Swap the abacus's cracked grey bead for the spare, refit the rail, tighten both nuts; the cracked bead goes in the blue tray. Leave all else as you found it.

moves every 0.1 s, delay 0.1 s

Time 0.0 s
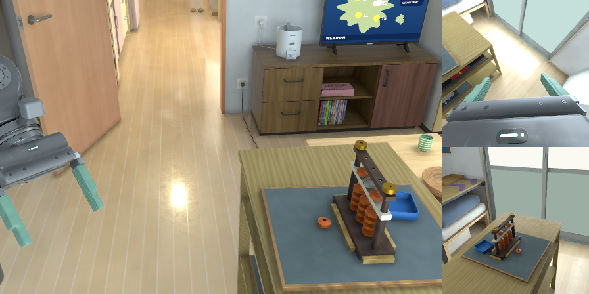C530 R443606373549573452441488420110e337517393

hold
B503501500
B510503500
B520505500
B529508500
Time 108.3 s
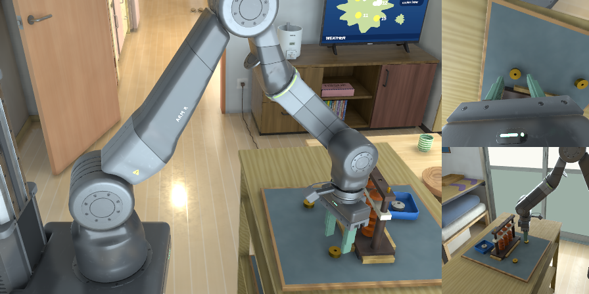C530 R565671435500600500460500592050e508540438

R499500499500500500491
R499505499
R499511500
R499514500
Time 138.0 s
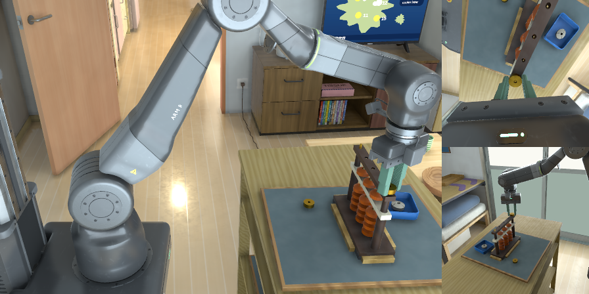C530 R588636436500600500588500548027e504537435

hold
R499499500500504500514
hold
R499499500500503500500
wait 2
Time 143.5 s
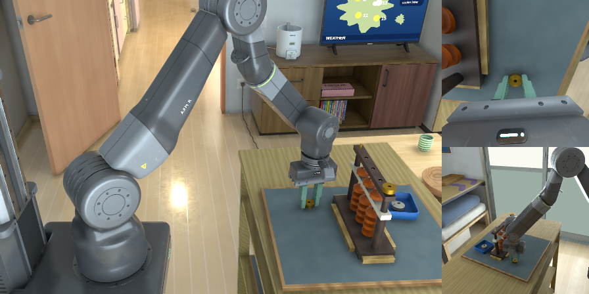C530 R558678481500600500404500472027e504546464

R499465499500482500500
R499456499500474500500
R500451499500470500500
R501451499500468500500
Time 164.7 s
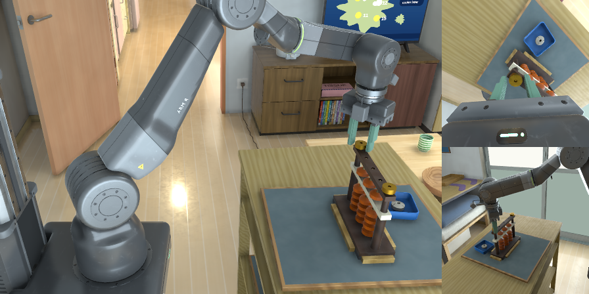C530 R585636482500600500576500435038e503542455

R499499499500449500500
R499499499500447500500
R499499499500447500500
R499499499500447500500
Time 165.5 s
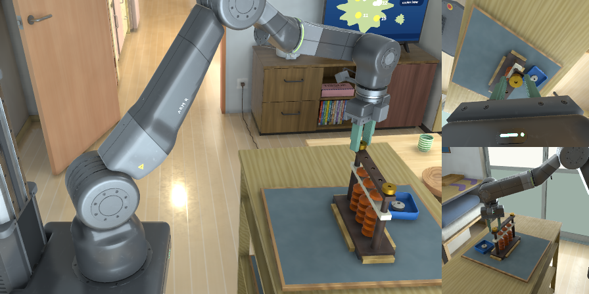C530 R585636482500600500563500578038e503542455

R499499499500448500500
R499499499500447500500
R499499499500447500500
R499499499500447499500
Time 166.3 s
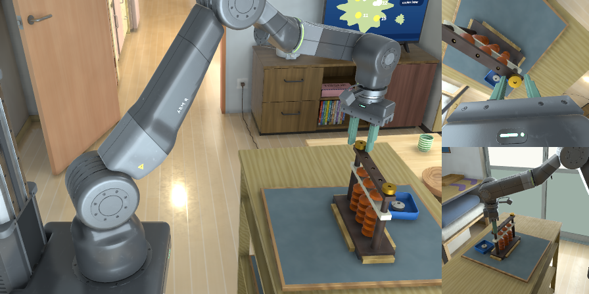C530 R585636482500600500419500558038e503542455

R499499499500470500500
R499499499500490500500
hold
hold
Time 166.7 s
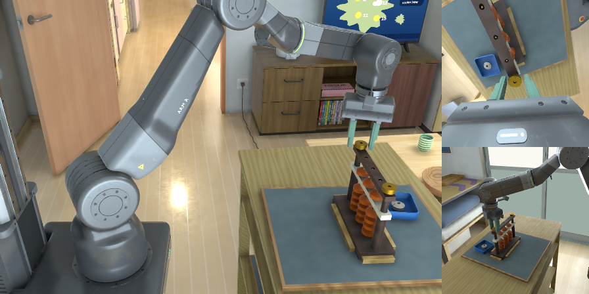C530 R585636482500600500403500524038e503542455

R499499499500500499462
hold
hold
hold
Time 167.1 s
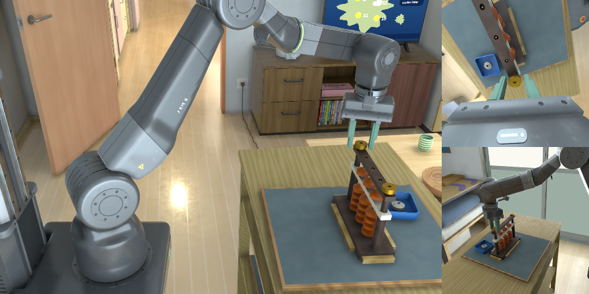C530 R585636482500600500403500524038e503542455

hold
hold
hold
hold
R498499499500512500500
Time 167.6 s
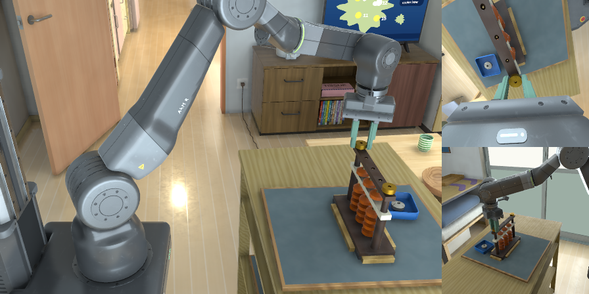C530 R585636482500600500403500524027e503542455

R498500499500532500500
R498500499500545500500
R498500499500548500500
R498500499500549500500
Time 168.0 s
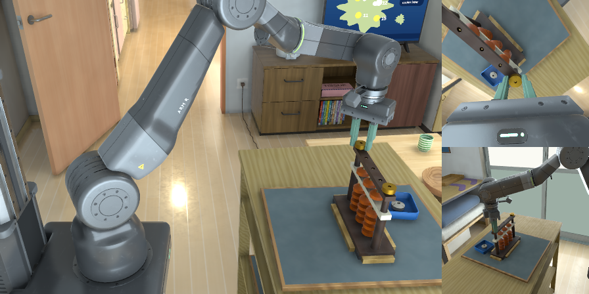C530 R585636482500600500434500575027e503542455

R498500499500549500500
R498500499500549500500
R499499499501549500500
R499499499501549500500
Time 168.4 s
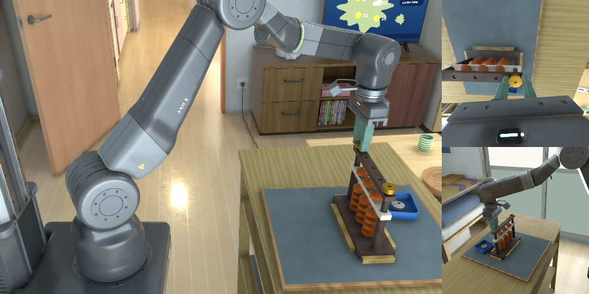C530 R585636482500600500503500600027e503542455

R499500499501549500500
R498500499501549500500
R498500498501549500500
R498500498501549500500
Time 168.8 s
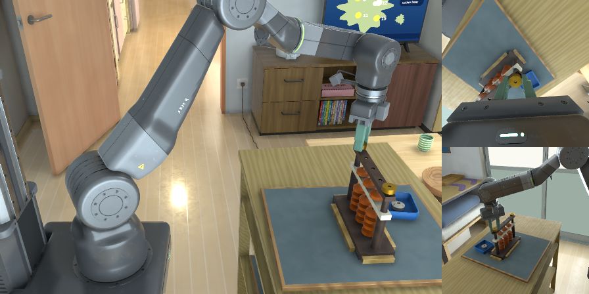C530 R585636482500600500570500571027e503542455

R498500498501549500500
R498499498500545500500
R498499498500536500500
R498499498501530500500
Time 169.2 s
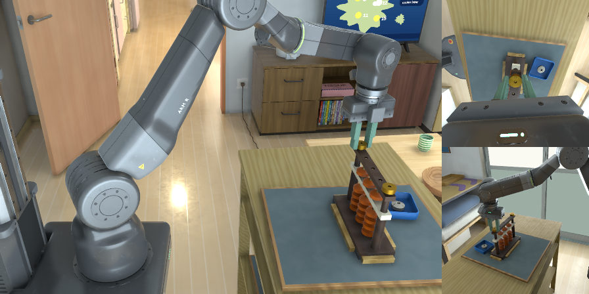C530 R585636482500600500599500512027e503542455

R498499498500529500500
R498499498500529500500
R498499498500529500500
R498499498500523500500
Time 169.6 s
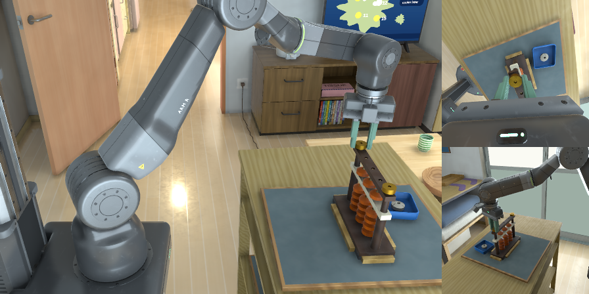C530 R585636482500600500595500469027e503542455

hold
R498499498500504500500
hold
hold
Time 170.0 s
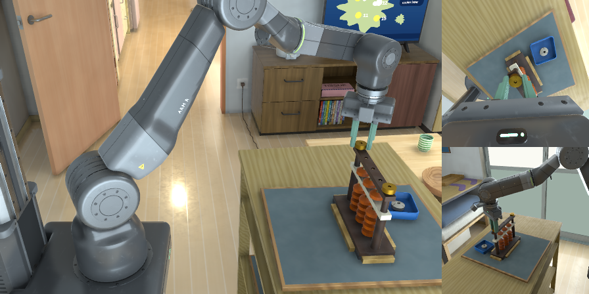C530 R585636482500600500592500461027e503542455

R499499499500500500500
hold
hold
hold
R499499499500499500516
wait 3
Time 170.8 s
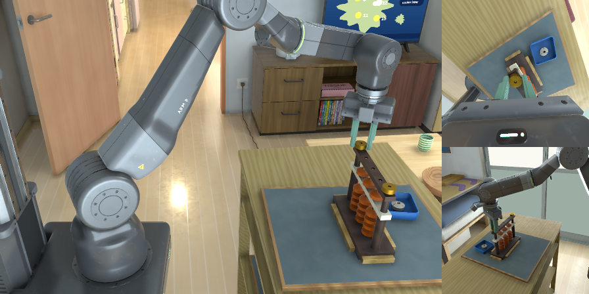C530 R585636482500600500592500461040e504542455

hold
hold
R499495499500501500500
R498484498
R496474497501501498540
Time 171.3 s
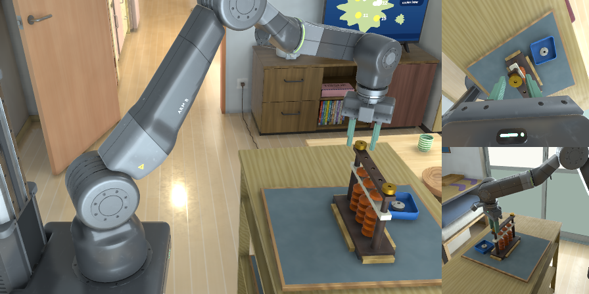C530 R585635482500600500592500460043e503541455

R494468496502501496540
R492469495504500493540
R494477496507500488540
R495485496509500485535
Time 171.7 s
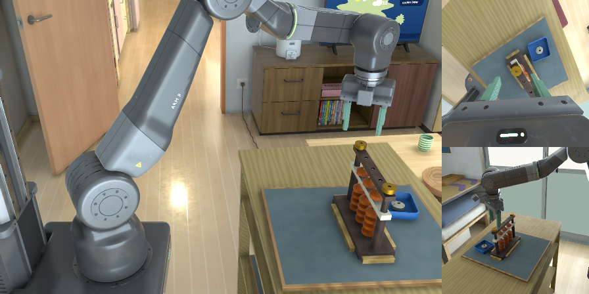C530 R583622481509600505591494460083e493533449

R493487496509500484500
R492486495509500483500
R491486495509500483500
R491486495509500484500
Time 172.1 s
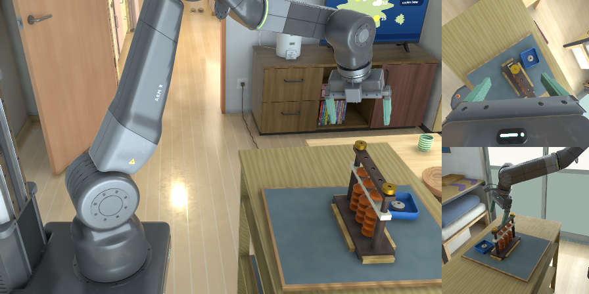C530 R580616479533593518588477458110e478524441

R491485495509500484500
R491485495509500484500
R491485495509500484500
R492487495508500485500
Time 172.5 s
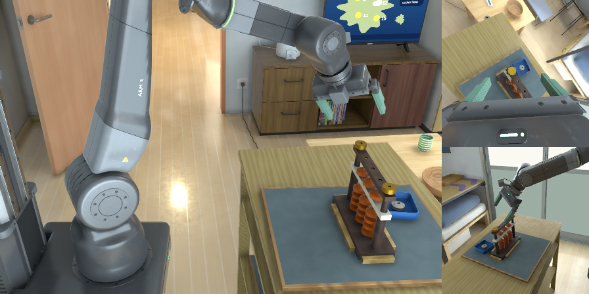C530 R577610477555578530580462453110e465520434

R493490496506500489500
R496493497504500494500
R498496499502500497500
hold
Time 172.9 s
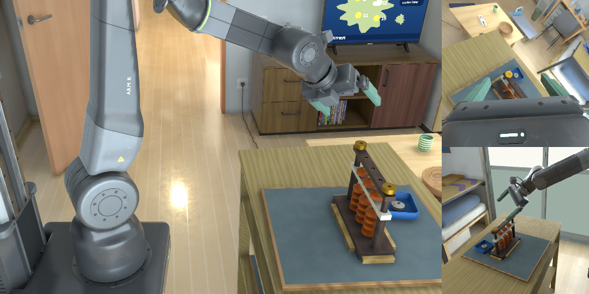C530 R574606476565567536574455450110e461518432

hold
hold
R500500499
hold
hold
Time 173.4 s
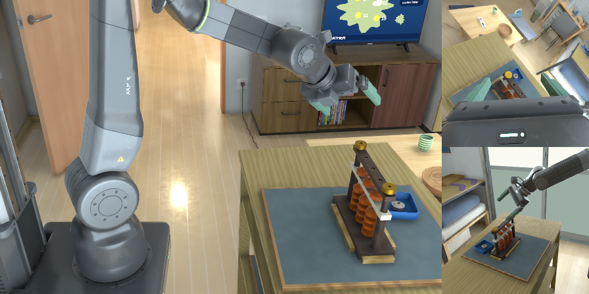C530 R574606476565567536574454450110e461518432

hold
hold
hold
hold
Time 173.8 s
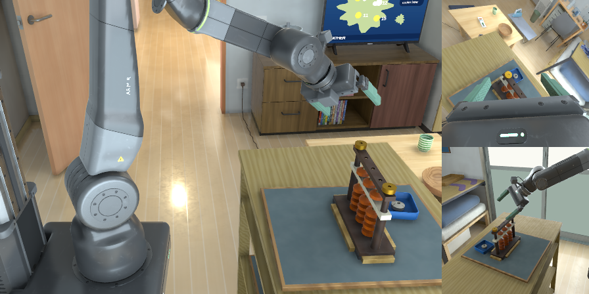C530 R574606476565567536574454450110e461518432

hold
hold
hold
hold
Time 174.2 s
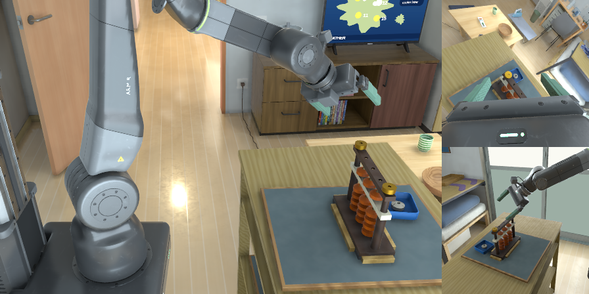C530 R574606476565567536574454450110e461518432

done
